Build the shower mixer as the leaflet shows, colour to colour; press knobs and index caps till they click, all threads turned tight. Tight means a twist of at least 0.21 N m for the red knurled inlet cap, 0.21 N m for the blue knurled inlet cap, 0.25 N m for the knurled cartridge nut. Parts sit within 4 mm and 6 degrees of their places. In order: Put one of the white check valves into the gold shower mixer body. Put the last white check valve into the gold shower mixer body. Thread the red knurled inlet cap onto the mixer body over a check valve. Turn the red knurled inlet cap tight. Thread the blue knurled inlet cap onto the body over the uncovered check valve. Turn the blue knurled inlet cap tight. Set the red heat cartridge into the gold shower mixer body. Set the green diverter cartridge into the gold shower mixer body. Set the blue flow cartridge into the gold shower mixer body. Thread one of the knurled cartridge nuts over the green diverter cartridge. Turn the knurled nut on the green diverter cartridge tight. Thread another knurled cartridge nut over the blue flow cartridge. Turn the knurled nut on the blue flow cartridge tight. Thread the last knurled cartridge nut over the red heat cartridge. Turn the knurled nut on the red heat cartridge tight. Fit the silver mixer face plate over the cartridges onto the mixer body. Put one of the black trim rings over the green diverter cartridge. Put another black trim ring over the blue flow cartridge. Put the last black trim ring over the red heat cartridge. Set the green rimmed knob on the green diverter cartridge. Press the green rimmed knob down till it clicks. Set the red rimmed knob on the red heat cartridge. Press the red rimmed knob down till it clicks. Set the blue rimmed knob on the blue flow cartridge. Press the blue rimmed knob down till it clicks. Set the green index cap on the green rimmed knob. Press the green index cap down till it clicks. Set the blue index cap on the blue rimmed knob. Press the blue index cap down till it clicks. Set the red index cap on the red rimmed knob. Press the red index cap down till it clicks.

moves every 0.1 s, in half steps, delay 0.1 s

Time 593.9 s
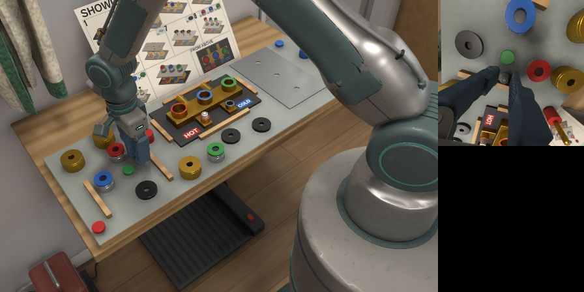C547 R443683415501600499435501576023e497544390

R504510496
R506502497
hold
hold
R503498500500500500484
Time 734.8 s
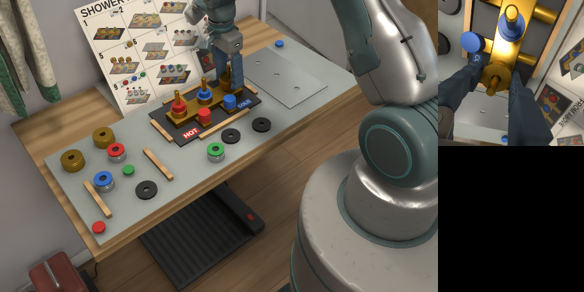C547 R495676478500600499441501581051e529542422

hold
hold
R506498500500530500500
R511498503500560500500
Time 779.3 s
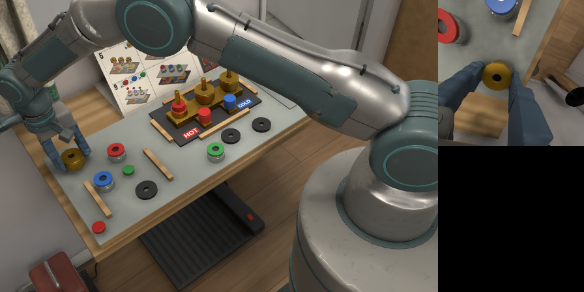C547 R400683409501600500427501431050e479569384

R591452529500404500500
R601458533499398499500
R603464537500394497500
R602464543500394497500
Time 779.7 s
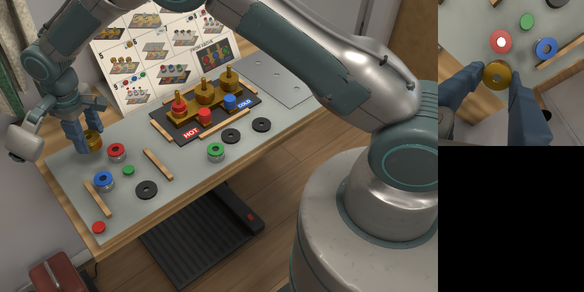C547 R417674414499600500480500402050e489553387

R600462546500396497500
R600464548500396497500
R597464554500396497500
R595464558500396497500
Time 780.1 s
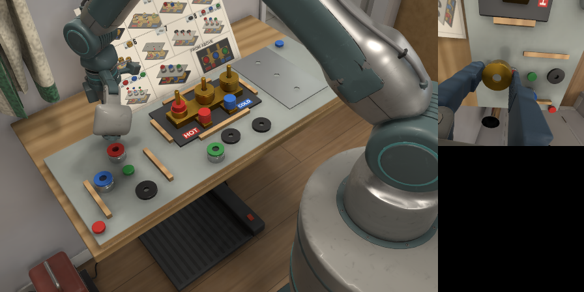C547 R439667425500600499560499420050e504539392

R592462561501396499500
R589464564501394499500
R585462565501392499500
R581464567501392499500
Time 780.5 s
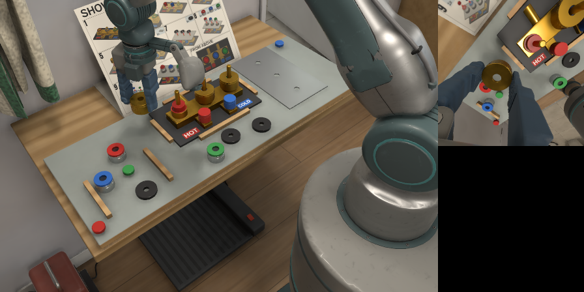C547 R455661436500600499596499472050e513533395

R574468565501398499500
R564476558501408499500
R543500539501436499500
R524524519503464500500
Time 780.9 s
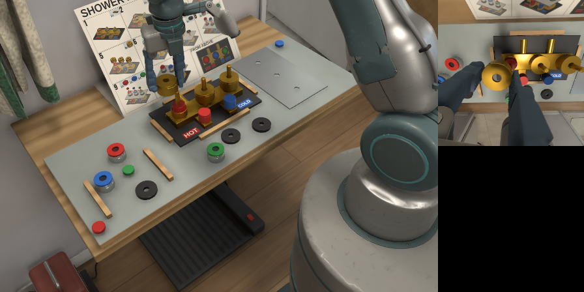C547 R471655450501600499588499548050e523530401

R508536506
R503530500
R501516499500500500500
R501506499
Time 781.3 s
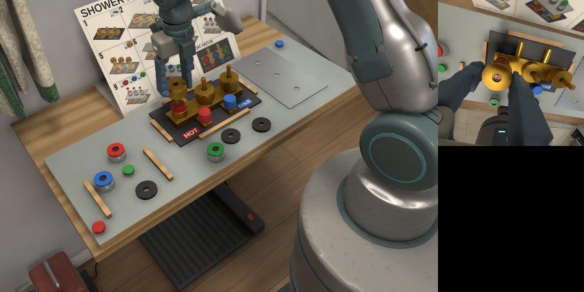C547 R472661451502600500583499556050e521532403

R500500500
hold
R501498499
hold
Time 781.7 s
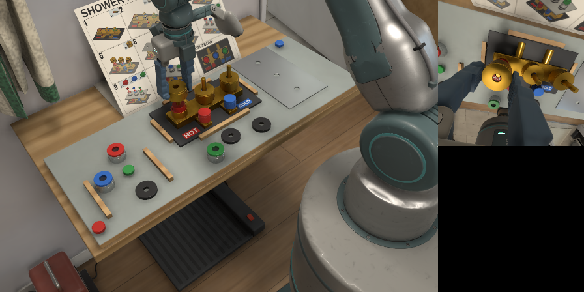C547 R472663451502600499583499556050e521533403

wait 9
R499504499
R499510499500500503500
R499514499
R501514499
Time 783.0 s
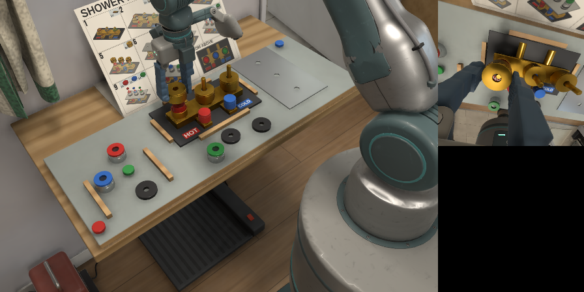C547 R472664451501600499583499556050e520533404

R501522499
R501530499
R501528499
R503522497500506500500
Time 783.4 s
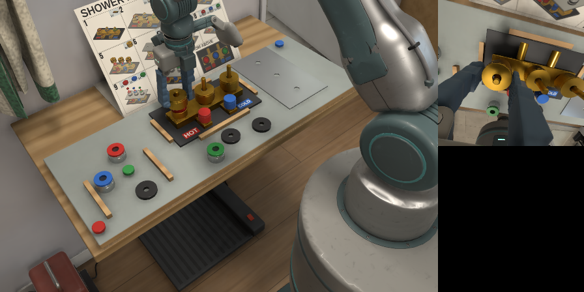C547 R472670451501600499583500556050e518536406

R506516492500532500500
R506510486500564500500
R505508479500594500500
R502512473500614500500
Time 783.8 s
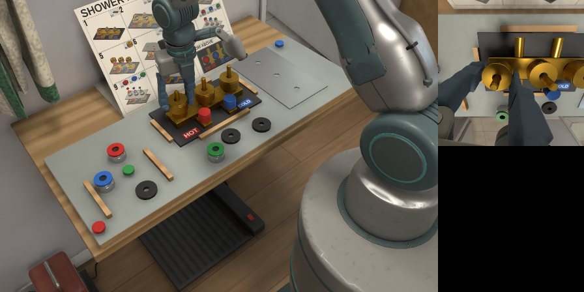C547 R473673449501600500598499520050e517537406

R496512470499624499500
R492512469499626499500
R485502476500626500500
R482500478500626503500
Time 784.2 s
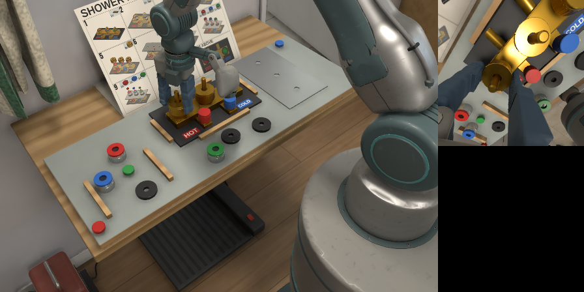C547 R472674445502600500584498445050e516536404

R478500485500624503500
R475500491500620503500
R476500495500608503500
R480500497500586503500
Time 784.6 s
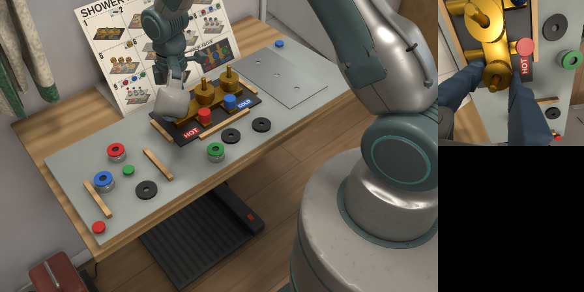C547 R467674442502600499512499401050e514537403

R487500498500550503500
hold
R500500497501502501500
R500500497501500501500
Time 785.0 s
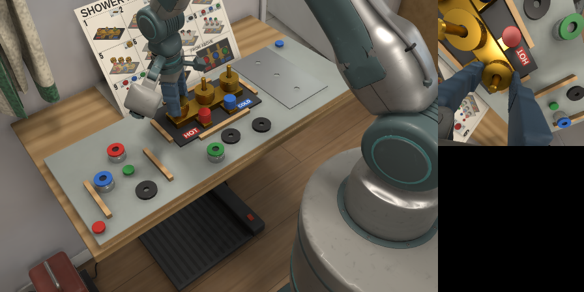C547 R465674442501600499481499402050e512538403

hold
hold
R494500500501528501500
R487498501501562501500
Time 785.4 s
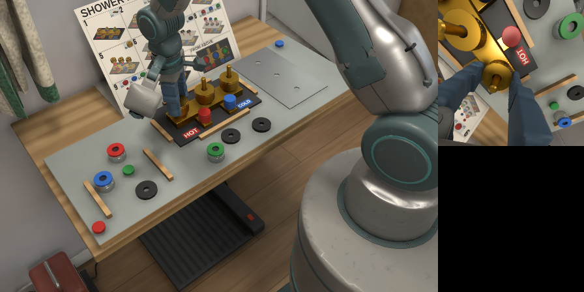C547 R465674442501600499474499403050e512538403

R483498508501594501500
R481498512501610501500
R484498518501618501500
R488498520503620500500
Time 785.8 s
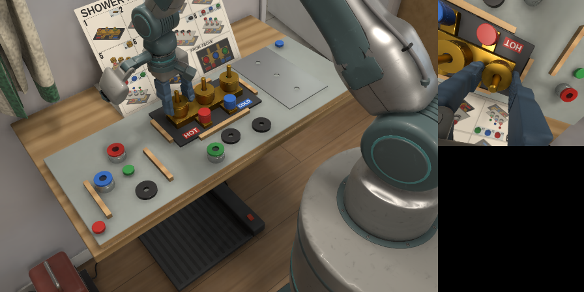C547 R461675444500600499422500437050e511539404

R494498523503622500500
R498498524503622500500
R505498523503622500500
R510498521501622499500
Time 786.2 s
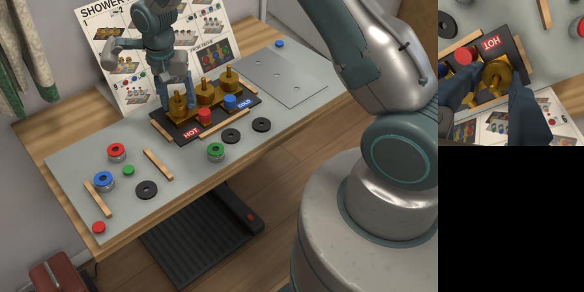C547 R460675450500600499401500517050e511542406

R515498519501622499500
R520498514501622499500
R521498510501622499500
R524498505501622499500
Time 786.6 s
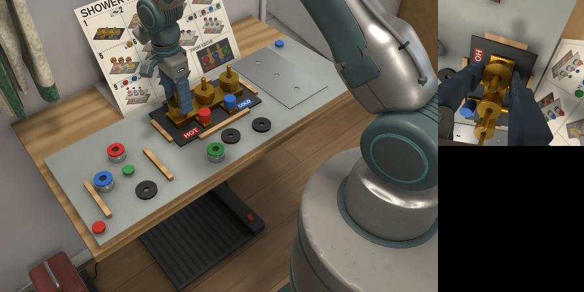C547 R464675454500600500449500586050e512542408

R524498499501622499500
R526498495500618497500
R521498490499604499500
R516498490499584499500
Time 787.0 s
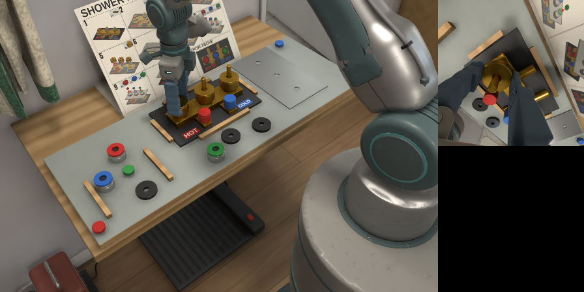C547 R469675454501600500537500593050e515540409

R509498492499550499500
R503498494499520499500
hold
hold
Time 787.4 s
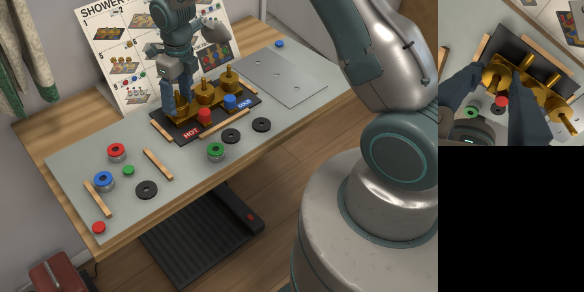C547 R470675453501600500557500582050e515540408

R499498501500494500510
R496498504500480500505
R489500508500440500500
R479500510500402500500
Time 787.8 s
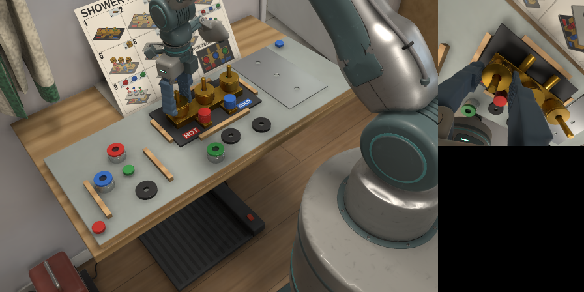C547 R469675454501600500541500591056e515540409

R474498505501382499500
R473496498500378500500
R475496491500378500500
R476498487500380500500
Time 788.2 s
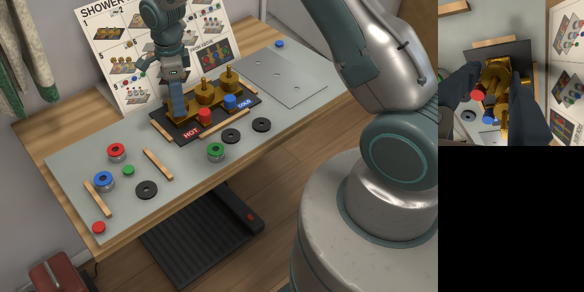C547 R464675454501600500469500595056e513542409

R479498481500380500500
R483498477499380501500
R489496474499378501500
R495496472499378501500
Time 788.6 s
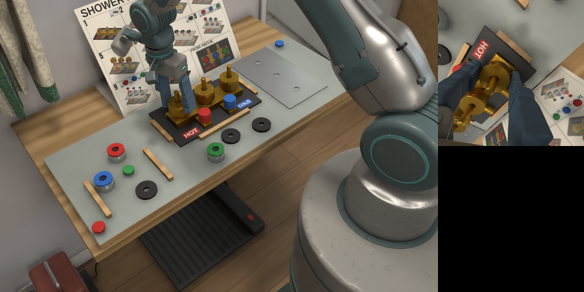C547 R460675450501600500404501529056e510542406

R501496472500380500500
R506498472500380500500
R512498472499380501500
R517498475497378500500
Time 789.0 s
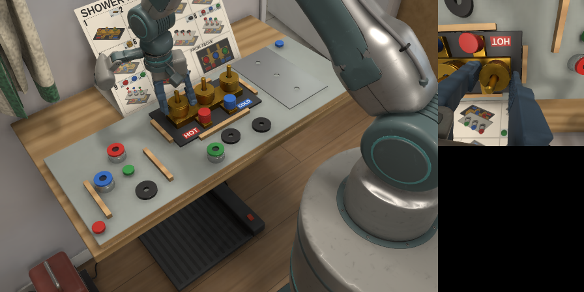C547 R460675445501600501410501456056e510541404

R523498481499378499500
R526498483499380499500
R528498489500380500500
R531498495500380500500
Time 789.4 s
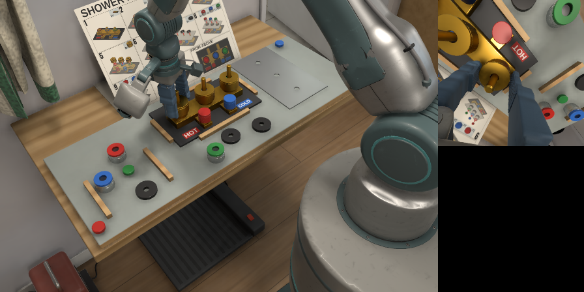C547 R465675441500600500485500401056e512538402

R531496503499378499500
R530496508499378499500
R525498515499380499500
R524498519500380500500
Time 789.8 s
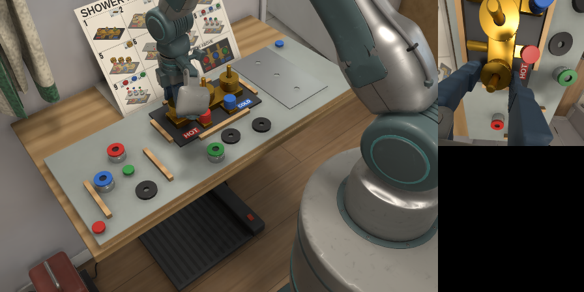C547 R470675442500600499557499418056e515536403

R519498523500378500500
R515498524501378499500
R508498526501380499500
R501498527501382499500
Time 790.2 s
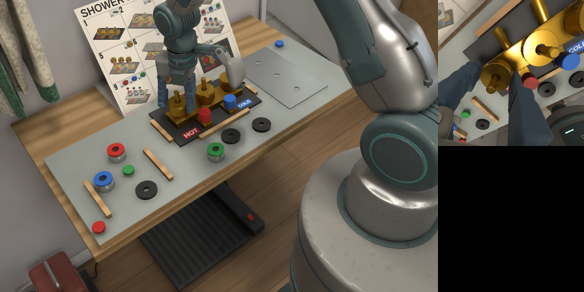C547 R473675448501600499600499500056e516537406

R497496523500396500500
R493496518500416500484
R496496510500450500500
R497498503
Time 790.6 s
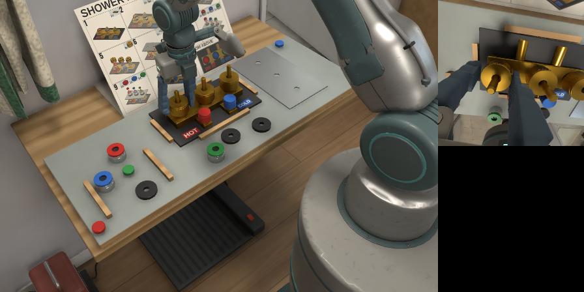C547 R472675452502600499583499556051e516539408

hold
R500498497503506500500
R503498492503534500500
R505498485501566501500
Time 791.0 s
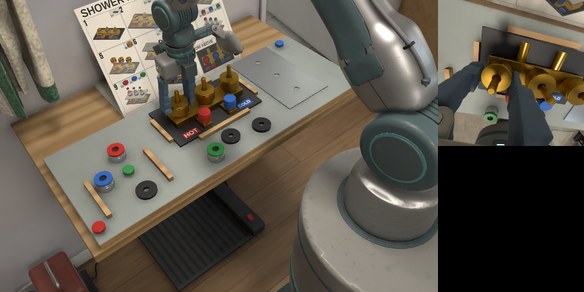C547 R472675452501600499584499555051e516539408

R503498477500596500500
R501498472500616500500
R495498472500626500500
R489498472500626500500
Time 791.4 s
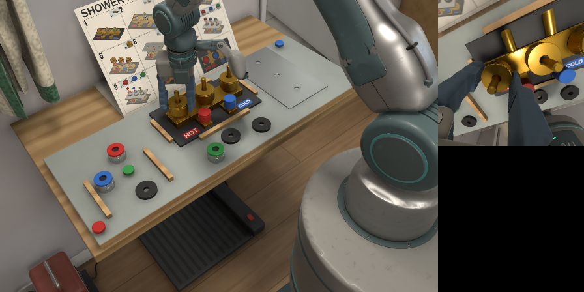C547 R473675447501600500599499487051e516537406

R483498474499626501500
R479498478499626501500
R475498483500626503500
R472498488500626503500
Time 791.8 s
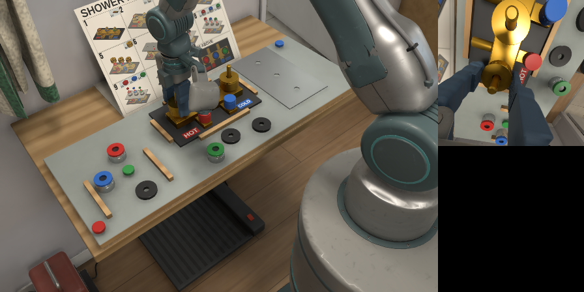C547 R470675443502600500553498415051e514537404

R470498495501626504500
R470498501501626504500
R473498507503626503500
R476498512503626503500
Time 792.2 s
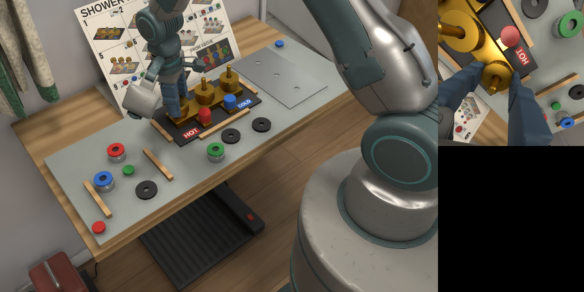C547 R464675442502600498467499406051e512539403

R480498517503626503500
R484498521504626501500
R490498524504626501500
R497498525503628500500
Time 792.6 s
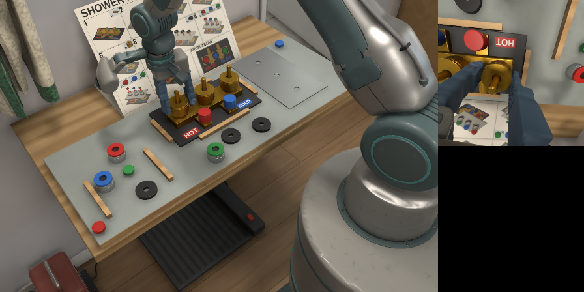C547 R461675446500600498406500465051e510541405

R502498526503628500500
R509498524504628499500
R515498521503628497500
R519498517501628499500
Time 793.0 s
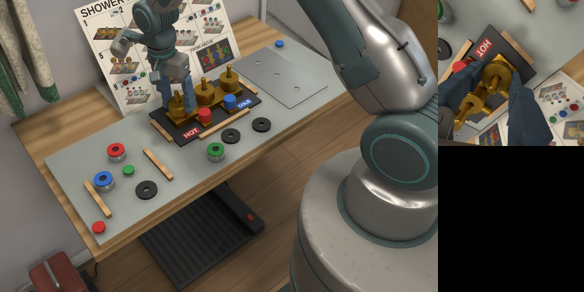C547 R461675452500600500414500551051e511542407

R522498512501628499500
R525498506501628499500
R528498501501628499500
R527498496500624500500
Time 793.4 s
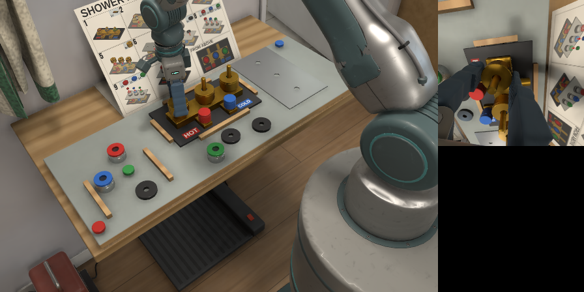C547 R466675455501600500486500599051e513542409

R523498492500610500500
R517498489500590500500
R510498490499554499500
hold
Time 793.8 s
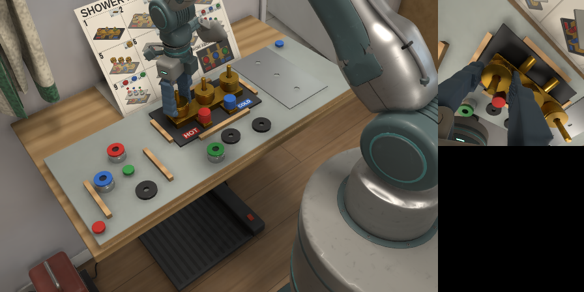C547 R470675454501600500553500584051e515540409

hold
R500498497
R500498497500500500510
R500498500500494500505
R497498503500480500500
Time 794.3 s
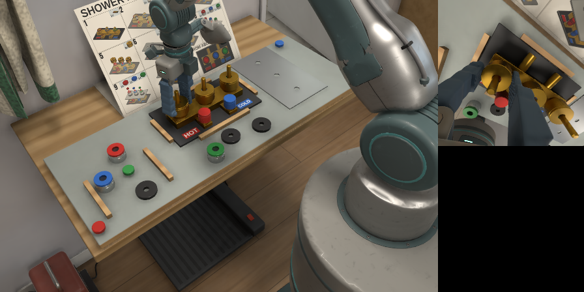C547 R470675453501600500556500583051e515540409

R490498507500442500500
R480498508500404500500
R476498504500384500500
R473498498500380500500
